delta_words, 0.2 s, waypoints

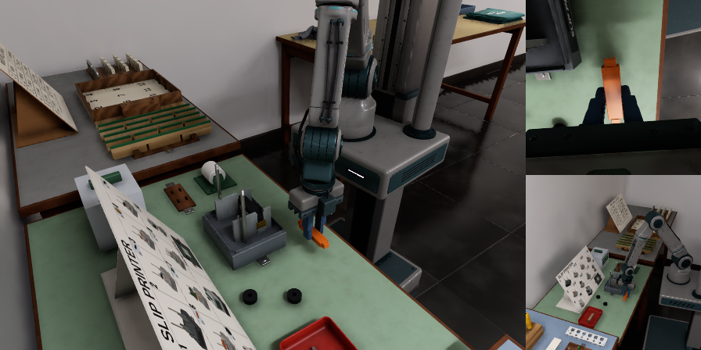R 100 556 612, -1 100 1, 85 1 52, 21. Base. Camera 610, -1 55 83, 100 2 0

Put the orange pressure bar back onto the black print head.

R left 23 up 52 away 8 tipaway 1 ccw 1 tipleft 1 close 21 B500500500
